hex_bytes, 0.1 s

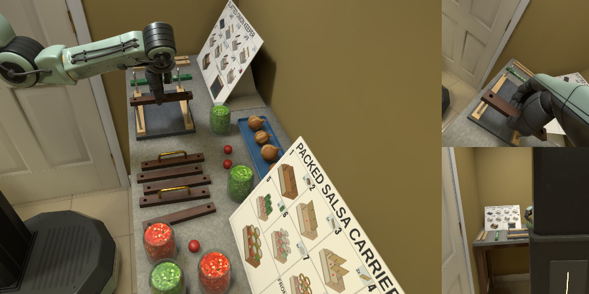R -182 556 826, 0 100 0, -22 0 97, 20, tips 19 36 148, 31 75 150, 8 76 150, -13 52 67. Base. Camera 711, 1 68 73, 100 -2 0

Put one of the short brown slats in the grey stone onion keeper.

7FF800825800800800F51800800800800800800800800800800800800800800800
